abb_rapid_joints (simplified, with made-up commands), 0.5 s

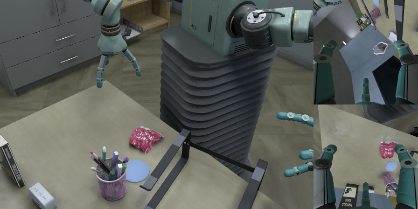R joints 96 14 -84 99 -123 118 136, 453 -2 220, 0 0 -100, 0 100 0, 142, tips 0 -82 147, 71 41 147, -71 41 147. L joints 63 127 -101 99 1 73 29, 244 573 275, 87 -47 -17, -9 18 -98, 142, tips 0 82 147, 71 -41 147, -71 -41 147. Torso joints 328. Camera 763 854 803, -38 -68 -63, -88 48 1
T_ROB_R: MoveAbsJ [96.5,14.2,-84.5,99.0,-122.5,118.1,135.7], v10, fine, tool0;
T_ROB_R: g_MoveTo 142.1;
T_ROB_R: Set_thumb [0.0,-81.8,146.7];
T_ROB_R: Set_index [70.7,40.8,146.7];
T_ROB_R: Set_middle [-70.7,40.8,146.7];
T_ROB_L: MoveAbsJ [62.7,127.5,-101.0,98.9,0.8,73.2,29.0], v10, fine, tool0;
T_ROB_L: g_MoveTo 142.1;
T_ROB_L: Set_thumb [0.0,82.0,146.6];
T_ROB_L: Set_index [71.1,-41.0,146.5];
T_ROB_L: Set_middle [-71.1,-41.0,146.5];
Set_torso [327.6];

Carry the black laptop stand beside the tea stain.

T_ROB_R: MoveAbsJ [96.4,14.2,-84.5,99.0,-122.6,118.1,135.7], v10, fine, tool0;
T_ROB_L: MoveAbsJ [67.4,127.9,-107.5,98.3,6.3,72.1,35.2], v60, fine, tool0;
